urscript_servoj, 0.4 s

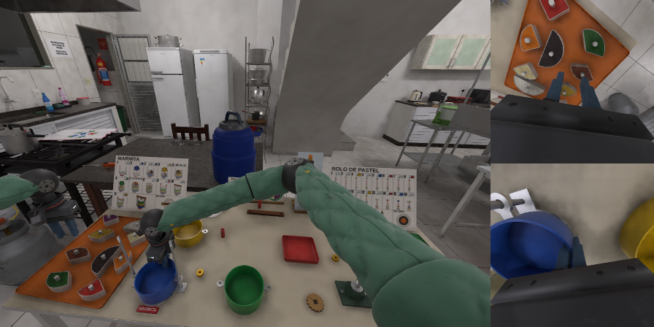R joints 84 10 -107 96 -98 73 16, 669 178 37, 0 0 -100, 95 -32 0, 5. L joints 98 68 -107 102 91 -80 34, 748 490 183, -1 0 -100, 0 100 0, 32. Torso joints 694. Base. Camera 155 -13 703, 87 -20 -46, -22 -98 1
servoj([1.4738, 0.1749, -1.8590, 1.6768, -1.7118, 1.2768, 0.2876]) # right
rq_move(244) # right
servoj([1.7060, 1.1797, -1.8598, 1.7819, 1.5795, -1.3991, 0.5917]) # left
rq_move(181) # left
set_torso([0.694])
set_base([0.000, 0.000, 0.0000])

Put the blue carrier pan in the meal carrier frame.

servoj([1.4691, 0.1746, -1.8613, 1.6737, -1.7142, 1.2746, 0.2860]) # right
rq_move(205) # right
servoj([1.7055, 1.1789, -1.8600, 1.7808, 1.5800, -1.3991, 0.5912]) # left
set_base([0.000, 0.000, -0.0001])
